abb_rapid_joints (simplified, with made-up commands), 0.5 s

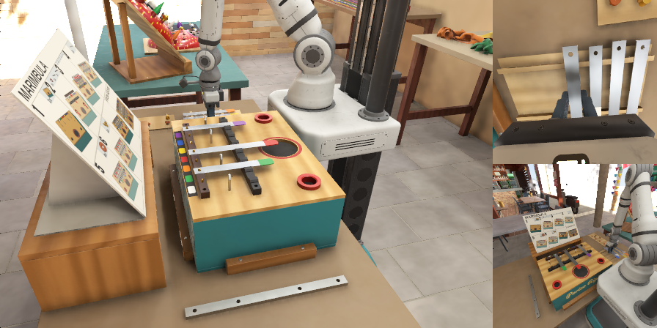R joints 32 34 139 -1 7 -27, 344 -180 42, 0 0 -100, -7 -100 0, 23. Torso joints 485. Base. Camera 593 983 609, -26 -80 -53, -95 31 1
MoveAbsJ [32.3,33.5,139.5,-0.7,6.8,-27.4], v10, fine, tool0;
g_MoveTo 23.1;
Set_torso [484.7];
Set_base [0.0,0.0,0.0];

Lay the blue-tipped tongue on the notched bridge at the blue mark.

MoveAbsJ [21.9,12.7,142.3,-0.5,24.6,-17.7], v300, fine, tool0;
g_MoveTo 0.2;
Set_base [-0.1,0.0,0.0];
